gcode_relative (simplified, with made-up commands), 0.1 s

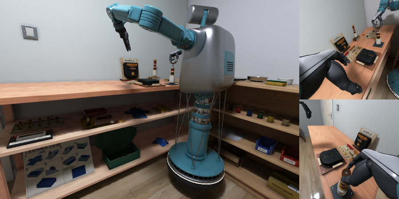R 385 -78 1036, -29 41 -87, 88 47 -7, 15, tips 15 25 124, 15 64 125, 7 45 62. L 356 450 1102, -19 -28 -94, -82 58 0, 81, tips 15 1 124, 21 -95 126, 5 -95 125. Base. Camera -459 1005 996, 70 -67 -24, -68 -73 5

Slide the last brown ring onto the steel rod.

T1 G91 G1 X-0.5 Y0.1 Z-2.8 A0.0 B0.0 C0.0 S0.2
T2 G91 G1 X0.0 Y0.0 Z0.0 A0.0 B0.0 C0.0 S80.7
